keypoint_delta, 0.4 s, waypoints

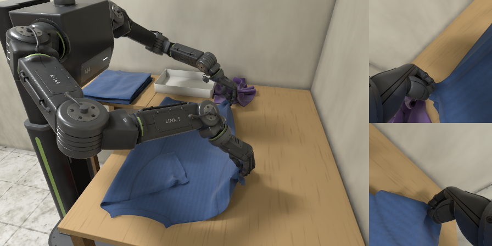R 161 516 569, 10 99 -3, 97 -10 -24, 0, tips 12 43 100, 18 50 105, 2 50 105, -11 43 102, -24 44 92. L 205 561 1063, 10 99 -2, -97 10 24, 0, tips 16 -43 100, 19 -50 107, 4 -43 104, -10 -40 102, -23 -41 92. Base. Camera 612, 0 54 84, 100 0 0

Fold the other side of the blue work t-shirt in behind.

R467480508508499499507498499t507527480i498476488m502487494r500500500l500500500 L484493504508500497508498497t503473480i496528486m500507496r500500500l500500500 B500500500
